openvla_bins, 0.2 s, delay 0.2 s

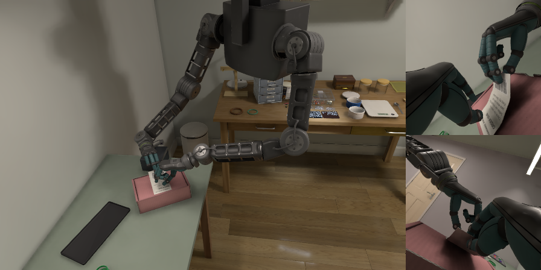R -201 161 1245, 32 90 -29, 14 -34 -93, 0, tips 15 41 123, 23 53 125, 6 53 125, -10 43 56. L -177 195 1186, -44 84 32, 89 38 24, 9, tips 15 -30 125, 16 -64 125, 6 -44 74, -10 -40 66. Base. Camera 925, -7 -83 -55

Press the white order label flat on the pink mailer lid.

128 128 128 128 128 128 0 128 128 128 128 128 128 128 128 128 128 128 128 129 133 132 128 128 128 23 128 128 128 128 128 128 128 128 128 128 128 128 128 128 128
